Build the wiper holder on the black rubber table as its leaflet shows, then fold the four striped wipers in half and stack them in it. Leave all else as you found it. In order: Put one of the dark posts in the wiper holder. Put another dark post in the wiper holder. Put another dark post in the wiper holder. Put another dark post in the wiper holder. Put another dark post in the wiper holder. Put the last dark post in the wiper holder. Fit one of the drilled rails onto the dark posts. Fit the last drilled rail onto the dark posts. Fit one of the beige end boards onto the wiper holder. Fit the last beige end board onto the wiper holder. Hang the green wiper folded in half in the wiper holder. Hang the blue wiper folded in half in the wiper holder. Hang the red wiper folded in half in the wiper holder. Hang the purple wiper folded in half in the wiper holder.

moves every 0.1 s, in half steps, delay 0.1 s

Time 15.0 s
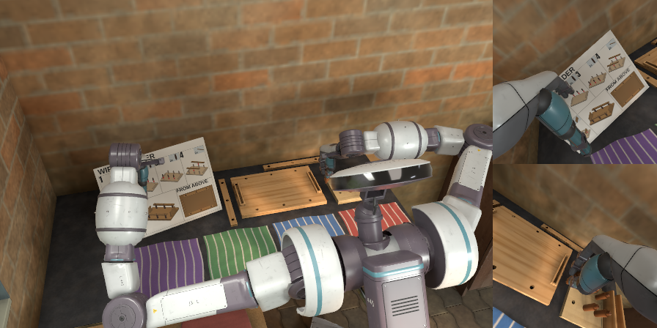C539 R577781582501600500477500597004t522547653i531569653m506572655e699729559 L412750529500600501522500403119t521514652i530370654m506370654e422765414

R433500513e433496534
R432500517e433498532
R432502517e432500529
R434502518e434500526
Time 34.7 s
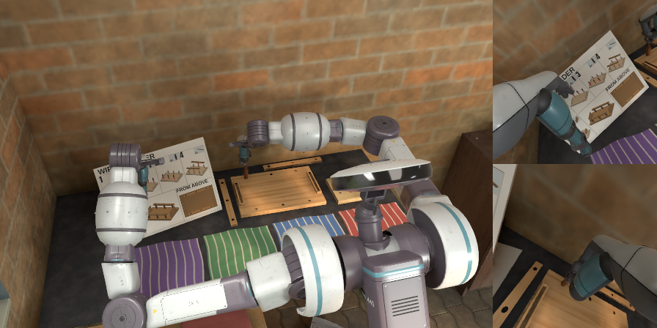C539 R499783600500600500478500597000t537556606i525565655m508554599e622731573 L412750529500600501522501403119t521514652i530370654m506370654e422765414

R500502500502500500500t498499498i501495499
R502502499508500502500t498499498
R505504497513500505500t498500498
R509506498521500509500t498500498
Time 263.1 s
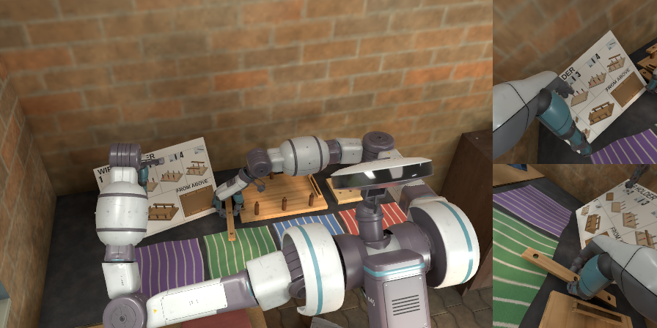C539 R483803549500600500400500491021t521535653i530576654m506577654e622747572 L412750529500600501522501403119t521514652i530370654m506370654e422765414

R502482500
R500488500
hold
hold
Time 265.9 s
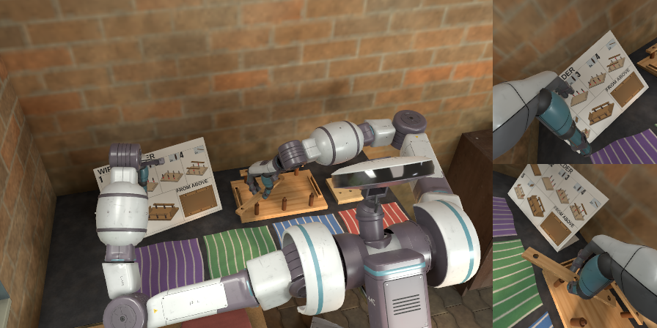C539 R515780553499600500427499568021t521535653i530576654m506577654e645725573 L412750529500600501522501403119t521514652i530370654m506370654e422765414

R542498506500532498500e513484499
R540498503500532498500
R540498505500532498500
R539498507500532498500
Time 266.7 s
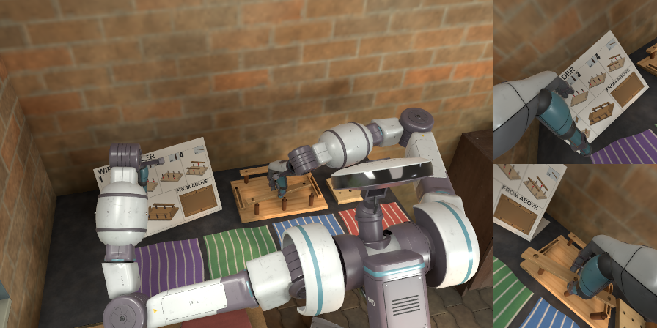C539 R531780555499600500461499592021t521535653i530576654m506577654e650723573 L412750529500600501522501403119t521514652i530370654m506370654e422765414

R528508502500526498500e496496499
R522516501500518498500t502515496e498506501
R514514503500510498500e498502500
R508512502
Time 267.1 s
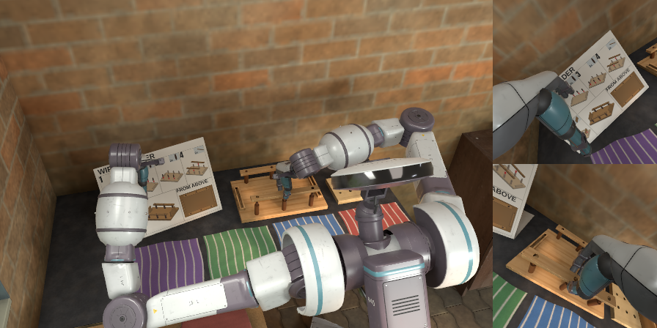C539 R536782555499600501477499597021t521535653i530576654m506577654e650723573 L412750529500600501522501403119t521514652i530370654m506370654e422765414

hold
hold
hold
R500500500
hold
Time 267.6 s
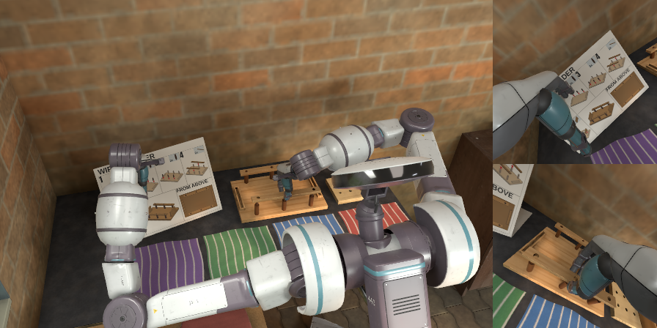C539 R537783556500600501478499597021t522535653i530576654m506577654e650723573 L412750529500600501522501403119t521514652i530370654m506370654e422765414

R500500500
R498502500
R496504501
R494504501500502498500
R496504499
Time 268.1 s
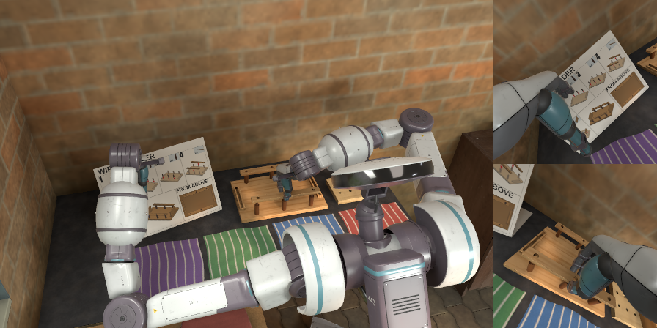C539 R536784556500600501478499597021t522535653i530576654m506577654e650723573 L412750529500600501522501403119t521514652i530370654m506370654e422765414

R496504499500500498500
hold
hold
R500500500
hold
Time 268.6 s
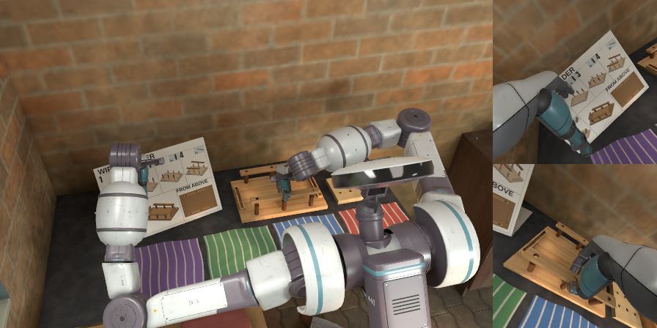C539 R535785556501600501478499598021t522535653i530577654m506577654e648723573 L412750529500600501522501403119t521514652i530370654m506370654e422765414

hold
R500502500
R500504500
R500506500
R500508498
R500508498
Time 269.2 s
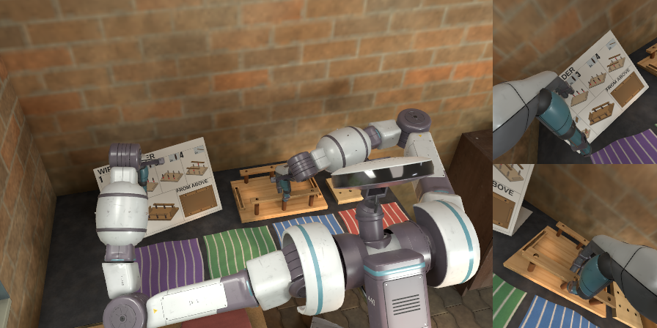C539 R535786556501600501478499598021t522535653i530577654m506577654e648724573 L412750529500600501522501403119t521514652i530370654m506370654e422765414

R500508500
R498508500
R498508500
R500508500500500498500
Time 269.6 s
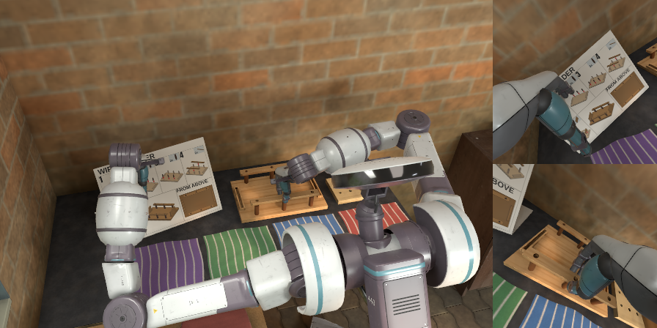C539 R535787555501600501478499598021t522535653i530577654m506577654e648725573 L412750529500600501522501403119t521514652i530370654m506370654e422765414

R500506500
R500506500
R500506500
R500508500
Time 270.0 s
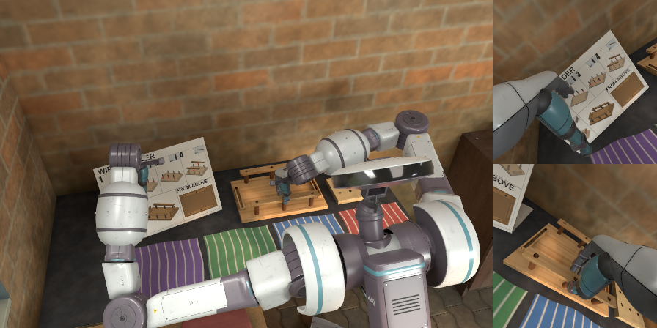C539 R535789556502600501478499598021t522535653i530577654m506577654e647726573 L412750529500600501522501403119t521514652i530370654m506370654e422765414

R500508500
R500506500
hold
R500500500
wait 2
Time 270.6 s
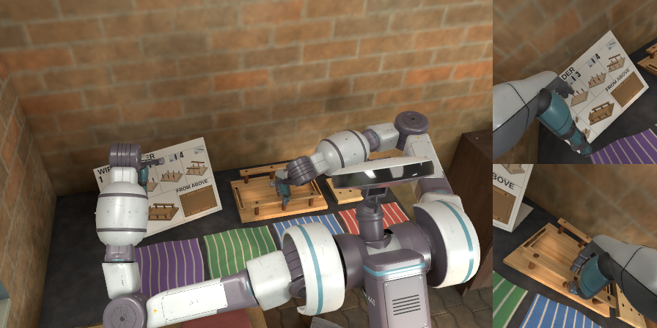C539 R535790556502600501478499598021t522535653i530577654m506577654e647727573 L412750529500600501522501403119t521514652i530370654m506370654e422765414

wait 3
Rt501511497i499493498
Rt500504499i500498499m500498499
Rt500499500i500501500m500501500
hold
Rt500499500i500501500m500501500
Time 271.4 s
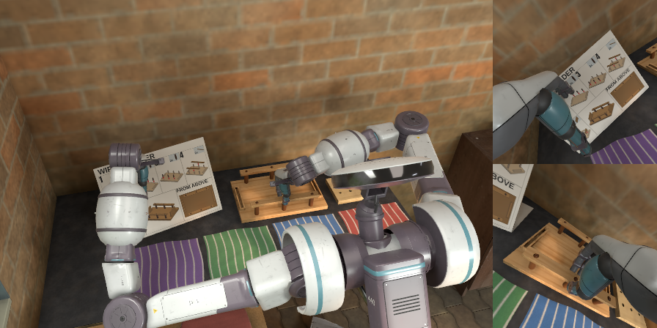C539 R535790556502600501478499598024t521534653i530578654m506578654e647727573 L412750529500600501522501403119t521514652i530370654m506370654e422765414

Ri500501500m500501500
Rt500497500i500503500m500503500
Rt500495500i500507500m500507500
Ri500506500m500506500
Rt500499500
hold
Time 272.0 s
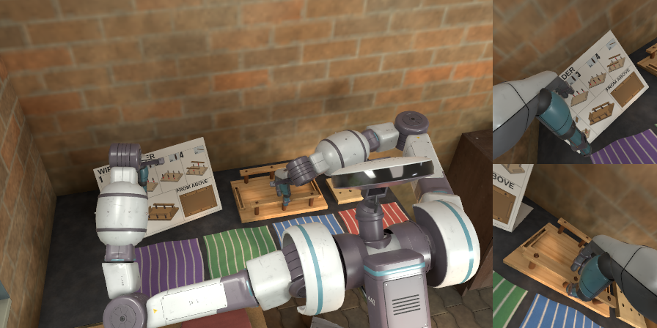C539 R535790556502600501478499598034t521529653i530584655m506584654e647727573 L412750529500600501522501403119t521514652i530370654m506370654e422765414

R500498500t500502500
R500496500
R500492500
R500486500
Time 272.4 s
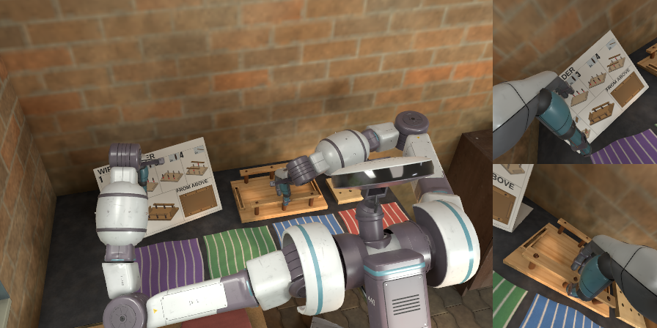C539 R535789556502600501478499598034t521531653i530585655m506585655e647727573 L412750529500600501522501403119t521514652i530370654m506370654e422765414

R502476500
R502472500
R502480500
R502492500500502500500
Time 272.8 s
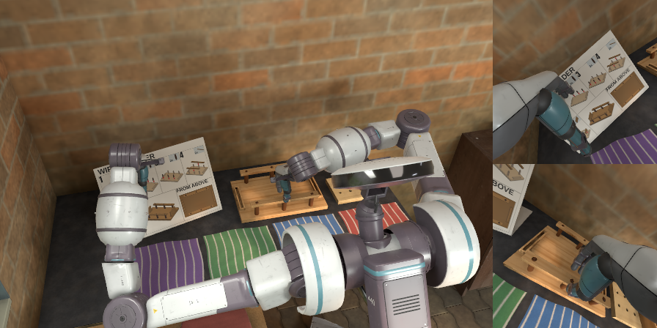C539 R536784556502600501478499598034t521531653i530585655m506585655e648724573 L412750529500600501522501403119t521514652i530370654m506370654e422765414

hold
hold
R509494504t500502500i500498500m500498500
R521488509t500505500i500495500m500495500
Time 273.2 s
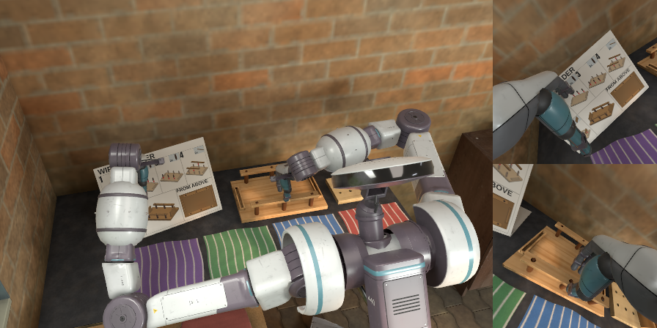C539 R536784556502600501479499598034t521531653i530585655m506585655e648724573 L412750529500600501522501403119t521514652i530370654m506370654e422765414

R536480514t500505500m500495500
R545476519500496500500t500505500i500495500m500495500e558482491
R554480523500486500500t500504500i500495500m500495500
R560488524500474500500t500502500i500498500m500499500
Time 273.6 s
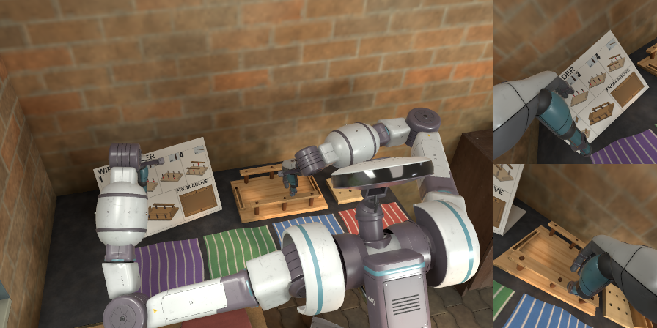C539 R543780559502600501477499597023t522536653i530580655m506580655e656723572 L412750529500600501522501403119t521514652i530370654m506370654e422765414

R562496525500468502500t500506498i500496499m500498499
R562498525500466502500t500502500i500499500m500499500e614514469
R560500524500468502500t500504499i500497499m500498499e611514464
R560500524500468502500t500507498i500495498m500497499e612514458
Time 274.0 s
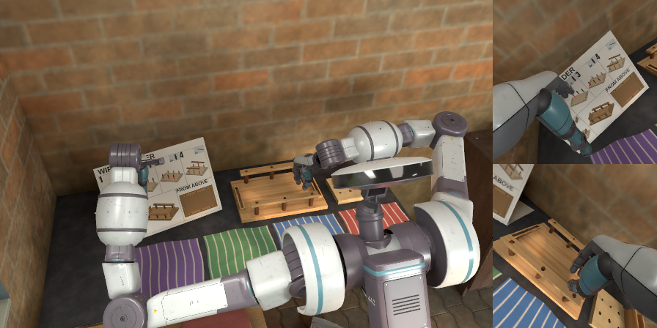C539 R556779564501600502456499590016t522541653i530576654m506577654e677724567 L412750529500600501522501403119t521514652i530370654m506370654e422765414

R560500526500468502500t500499500i499500500m501500500e609514453
R562504525500466502500i500502501m500501501
R560502524500466502500
R560502524500468502500
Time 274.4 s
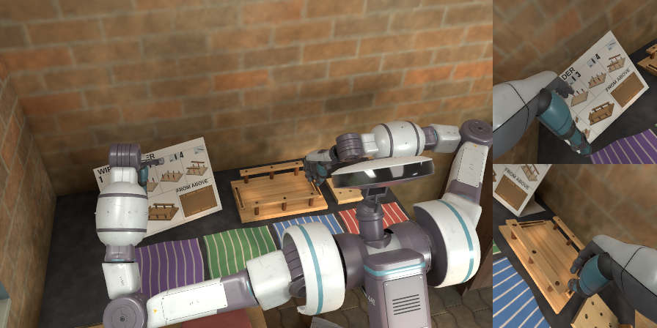C539 R568779569500600502437498577015t522541652i530575654m506577654e699727558 L412750529500600501522501403119t521514652i530370654m506370654e422765414

R558500524500468502500i500501500
R560500524500468500500
R560502526500466500500e566504447
R560502526500466502500
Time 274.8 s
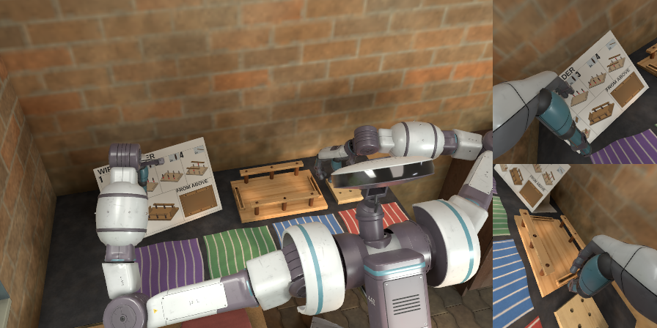C539 R580779574499600502421498561016t522540653i530577654m506577655e715730548 L412750529500600501522501403119t521514652i530370654m506370654e422765414

R560500526498468501500
R560500526498468501500
R560502526500466500500
R560504524500466500500
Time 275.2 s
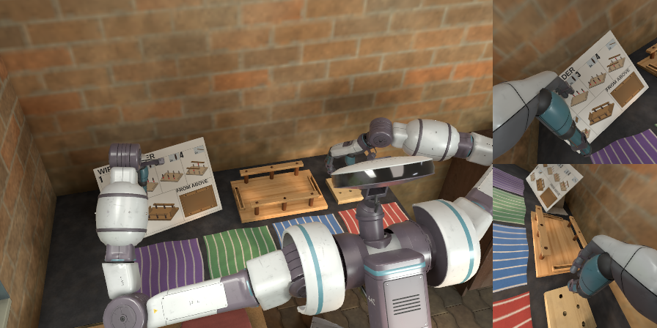C539 R593780580497600501408497538017t522540653i530577654m506577655e728733536 L412750529500600501522501403119t521514652i530370654m506370654e422765414

R560502524500466500500
R560502526500468500500
R560500526500468500500
R560500526500466500500e511504486
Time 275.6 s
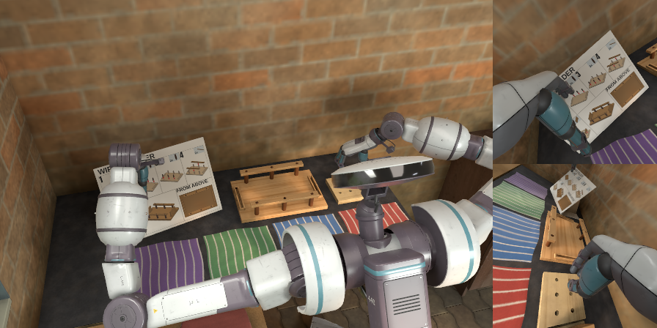C539 R605780585496600501401496516017t522540653i530577654m506577655e733736530 L412750529500600501522501403119t521514652i530370654m506370654e422765414

R560502524500466500500e511500486
R560504526500466500500
R558508524498468500500
R557520521498468500500
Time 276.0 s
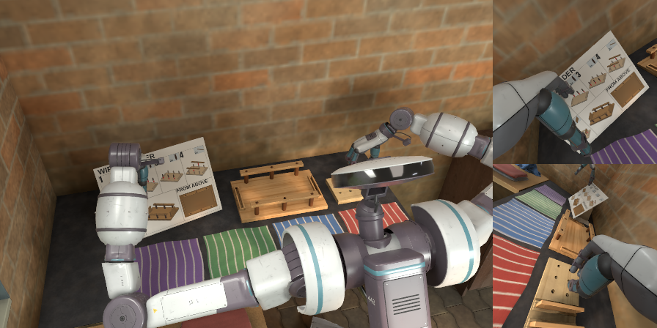C539 R616780589495600500400495495017t522540653i530577654m506577655e735736528 L412750529500600501522501403119t521514652i530370654m506370654e422765414

R547532517500472500500
R536542512500480498500
R523542507499488498500
R512530503
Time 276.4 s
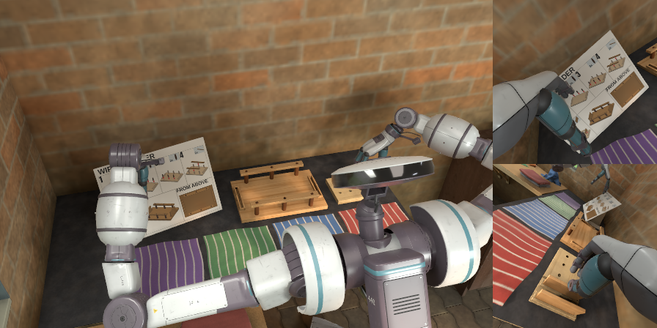C539 R625787592495600499403495478017t522540653i530577654m506577655e736739528 L412750529500600501522501403119t521514652i530370654m506370654e422765414

R504518501500500498500
hold
hold
hold
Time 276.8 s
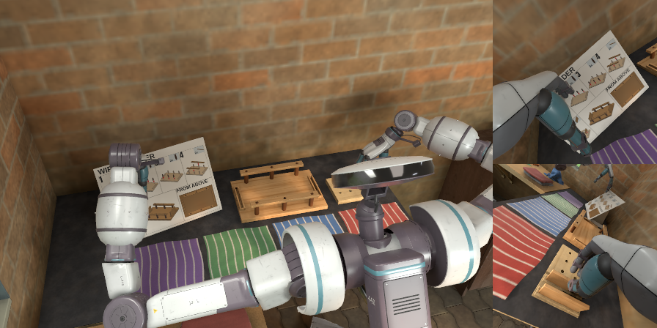C539 R626790592496600499403495477017t522540653i530577654m506577655e736740528 L412750529500600501522501403119t521514652i530370654m506370654e422765414

hold
R501502502
R501504502
R501506502
R501508502
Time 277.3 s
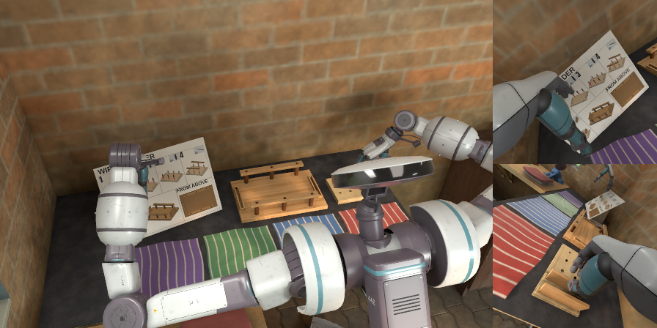C539 R626791592496600499403496477017t522540653i530577654m506577655e735741528 L412750529500600501522501403119t521514652i530370654m506370654e422765414

R503510505
R503510505
R501510502
R502512500
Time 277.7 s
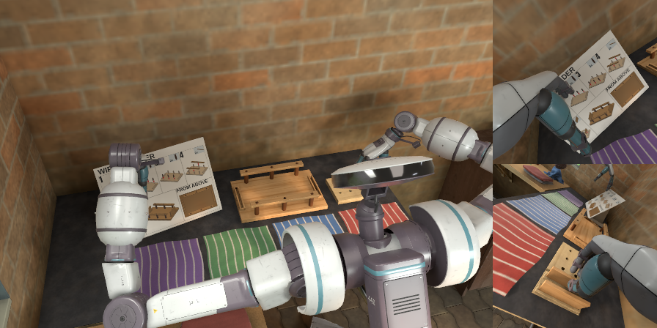C539 R626793593496600499403496477017t522540653i530577654m506577655e735741528 L412750529500600501522501403119t521514652i530370654m506370654e422765414

R500512500
R500512500
R500510500
R500510500
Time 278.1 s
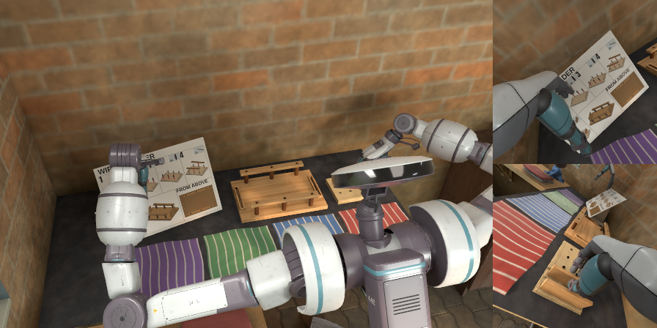C539 R626795593496600499403496477017t522540653i530577654m506577655e735742528 L412750529500600501522501403119t521514652i530370654m506370654e422765414

R500510500e502494499
R500508500
R500504500
R500502500
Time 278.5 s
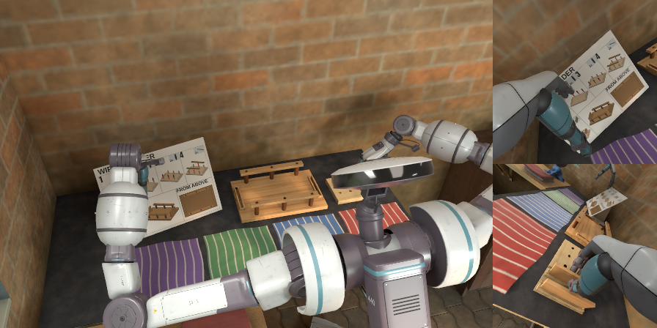C539 R626797593496600499403496477017t522540653i530577654m506577655e735741528 L412750529500600501522501403119t521514652i530370654m506370654e422765414

hold
hold
hold
Rt500502500i500497500m500496500
Rt500503500i500496500m500495500
